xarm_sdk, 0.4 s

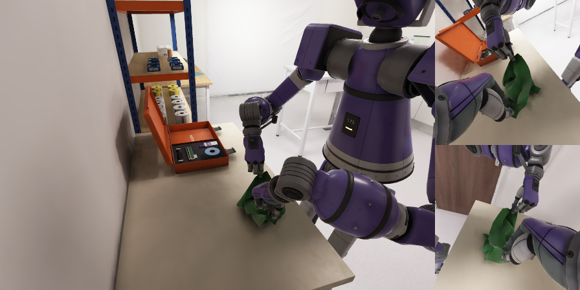R 308 -87 120, -14 3 -99, 48 87 -5, 0, tips 15 40 125, 19 53 126, 7 45 62, -10 43 56. L 370 79 116, -12 8 -99, -11 99 10, 0, tips 15 -37 125, 16 -52 126, 6 -45 63, -10 -43 56. Base. Camera 675 431 599, -32 -80 -50, -93 38 -1
right.set_servo_cartesian([308.3, -87.3, 120.0, -177.3, -8.0, 150.8])
right.set_gripper_position(0)
right.move_thumb(14.7, 39.6, 124.8)
right.move_index(19.0, 52.6, 126.2)
right.move_middle(6.6, 44.8, 62.5)
right.move_ring(-9.9, 42.9, 55.7)
left.set_servo_cartesian([370.0, 78.7, 115.5, 174.3, -6.4, -173.1])
left.set_gripper_position(0)
left.move_thumb(14.8, -37.3, 124.5)
left.move_index(16.5, -51.8, 125.7)
left.move_middle(6.2, -45.3, 62.5)
left.move_ring(-10.1, -43.1, 55.6)
base.move(0.0, 0.0, 0.0)

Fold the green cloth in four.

right.set_servo_cartesian([296.3, -56.0, 167.3, -173.0, -14.4, 135.8])
right.move_thumb(16.6, 57.8, 117.9)
right.move_index(19.5, 35.0, 118.8)
right.move_middle(6.6, 44.8, 62.4)
right.move_ring(-9.9, 42.9, 55.6)
left.set_servo_cartesian([368.2, 125.9, 157.7, 168.8, -10.6, -157.9])
left.move_thumb(17.1, -55.5, 117.7)
left.move_index(20.6, -32.2, 117.4)
left.move_middle(6.2, -44.6, 62.7)
base.move(0.1, 0.0, 0.0)
